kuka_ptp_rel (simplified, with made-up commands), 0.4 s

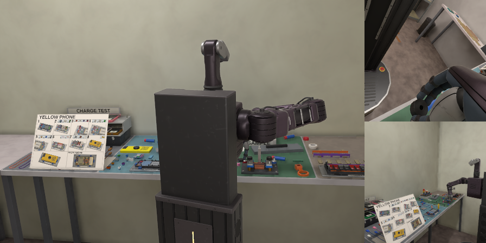R joints 90 30 -103 104 122 -62 -73, 366 4 77, 0 -1 -100, -71 71 0, 21, tips 12 21 105, 20 55 105, 5 55 105, -8 34 52, -18 33 47. Torso joints 612. Base. Camera -1101 -453 669, 86 43 -26, 43 -90 -5

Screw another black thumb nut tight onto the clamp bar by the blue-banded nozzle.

PTP_REL {A1 0.00, A2 0.21, A3 0.01, A4 0.16, A5 -0.01, A6 0.01, A7 -0.07}
GRIP(5.2)
SET_thumb({thumb_x 0.8, thumb_y 3.7, thumb_z -1.1})
SET_index({index_x -0.8, index_y -1.2, index_z 0.0})
SET_middle({middle_x 0.0, middle_y -2.3, middle_z -0.9})
SET_little({little_x -0.4, little_y -0.4, little_z -0.1})
SET_base({forward 0.3, left 0.2, turn_left 0.05})
